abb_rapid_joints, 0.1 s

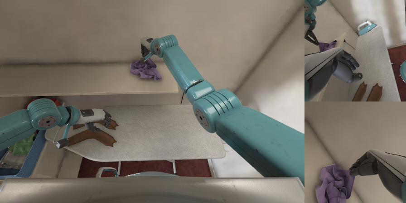R joints 53 -12 -24 48 10 -42 2, 671 34 1279, 34 15 -93, 84 38 37, 0, tips 16 44 125, 23 52 126, 5 48 126. L joints 16 63 -44 124 57 -48 -6, 329 211 1172, 0 0 -100, -59 81 0, 21, tips 15 -29 124, 21 -65 125, 4 -65 125. Torso joints 652. Base. Head 0 54. Camera 83 0 1699, 58 0 -81, 0 -100 0
T_ROB_R: MoveAbsJ [53.1,-12.1,-23.7,47.8,9.8,-41.7,2.4], vmax, fine, tool0;
T_ROB_R: g_MoveTo 0.0;
T_ROB_R: Set_thumb [15.9,43.6,125.4];
T_ROB_R: Set_index [22.6,51.6,126.1];
T_ROB_R: Set_middle [4.6,47.8,125.6];
T_ROB_L: MoveAbsJ [15.8,62.8,-44.2,123.7,57.1,-47.7,-5.5], vmax, fine, tool0;
T_ROB_L: g_MoveTo 21.0;
T_ROB_L: Set_thumb [15.0,-28.7,123.9];
T_ROB_L: Set_index [21.2,-64.5,125.1];
T_ROB_L: Set_middle [3.8,-64.8,125.3];
Set_torso [652.1];
Set_base [0.0,0.0,0.0];
Set_head [-0.1,54.4];

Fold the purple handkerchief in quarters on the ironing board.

T_ROB_R: MoveAbsJ [53.1,-12.0,-23.7,48.2,9.6,-42.0,2.5], vmax, fine, tool0;
T_ROB_R: g_MoveTo 0.6;
T_ROB_R: Set_thumb [19.4,79.6,108.1];
T_ROB_R: Set_index [18.0,27.4,114.0];
T_ROB_R: Set_middle [5.0,36.5,118.5];
T_ROB_L: MoveAbsJ [15.9,62.9,-44.0,124.0,57.1,-47.9,-5.3], vmax, fine, tool0;
T_ROB_L: g_MoveTo 21.4;
T_ROB_L: Set_thumb [14.8,-28.3,124.5];
T_ROB_L: Set_index [21.3,-64.5,125.1];
T_ROB_L: Set_middle [3.8,-64.7,125.3];
